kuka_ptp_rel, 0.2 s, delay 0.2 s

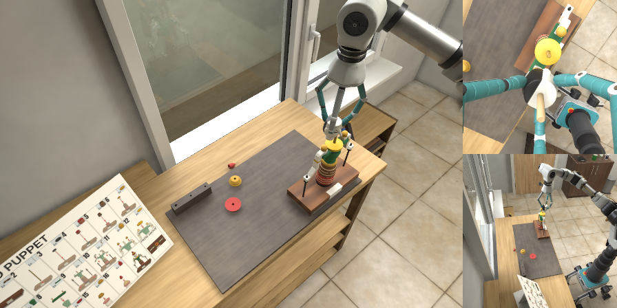R joints 128 64 -102 79 -79 112 21, 516 -417 352, 0 1 -100, -100 9 0, 37, tips 0 -25 198, 22 13 199, -22 13 199. Torso joints 314. Base. Camera 232 157 950, 51 -40 -76, -68 -73 -7

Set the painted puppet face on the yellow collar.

PTP_REL {A1 0.01, A2 0.08, A3 0.04, A4 0.09, A5 -0.01, A6 0.03, A7 0.02}
GRIP(22.9)
